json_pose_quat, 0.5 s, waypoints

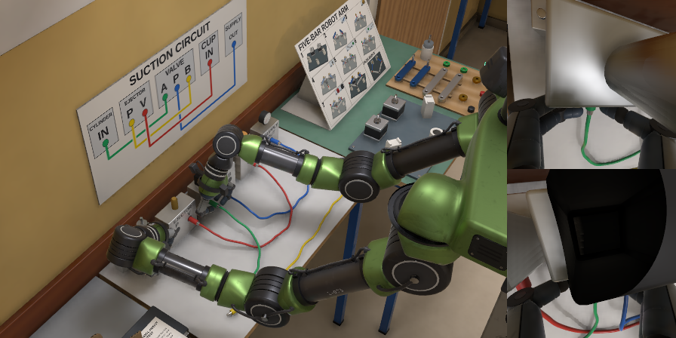R 697 47 41, 10 -16 -98, -6 -99 16, 19, tips 0 -19 130, 12 18 131, -12 17 130. L 698 271 41, 10 -25 -96, 5 -96 26, 19, tips 0 19 129, 12 -17 130, -12 -18 131. Base. Camera -97 996 1384, 41 -59 -70, -82 -57 0
{"right": {"position": [0.697, 0.047, 0.041], "rotation": [0.081, 0.995, -0.027, 0.053], "gripper": 0.019, "thumb": [0.000, -0.019, 0.130], "index": [0.012, 0.018, 0.131], "middle": [-0.012, 0.017, 0.130]}, "left": {"position": [0.698, 0.271, 0.041], "rotation": [0.130, 0.990, 0.032, 0.048], "gripper": 0.019, "thumb": [0.000, 0.019, 0.129], "index": [0.012, -0.017, 0.130], "middle": [-0.012, -0.018, 0.131]}, "base": [0.000, 0.000, 0.000]}

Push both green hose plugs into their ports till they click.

{"right": {"position": [0.697, 0.046, 0.040], "rotation": [0.082, 0.995, -0.028, 0.058], "gripper": 0.009, "thumb": [0.000, -0.014, 0.130], "index": [0.012, 0.013, 0.131], "middle": [-0.012, 0.013, 0.131]}, "left": {"position": [0.697, 0.271, 0.041], "rotation": [0.131, 0.989, 0.035, 0.052], "gripper": 0.009, "thumb": [0.000, 0.014, 0.129], "index": [0.012, -0.013, 0.130], "middle": [-0.012, -0.013, 0.131]}}
